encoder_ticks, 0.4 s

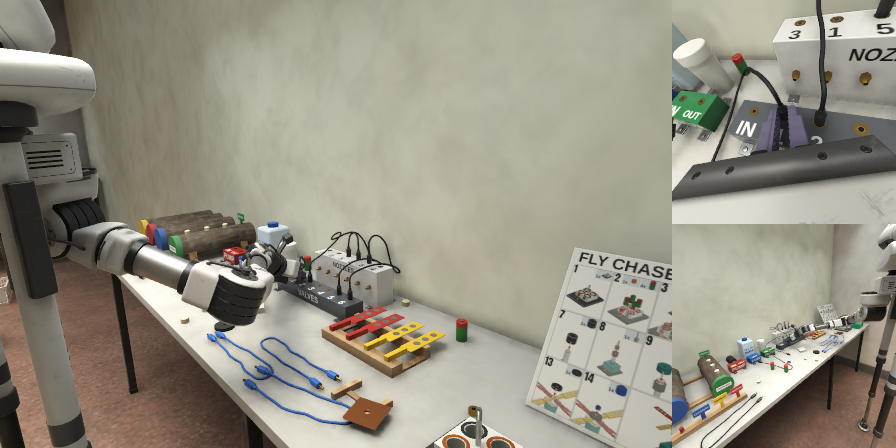R joints 72 69 -103 113 16 -45 61, 846 -59 59, 86 9 -50, 10 -99 0, 13. Torso joints 616. Base. Camera -138 -900 504, 80 56 -22, 57 -82 -4
2864,2836,876,3334,2232,1532,2744,13,616,0,0,2048

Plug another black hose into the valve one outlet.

2859,2850,886,3342,2267,1511,2739,0,615,0,0,2048
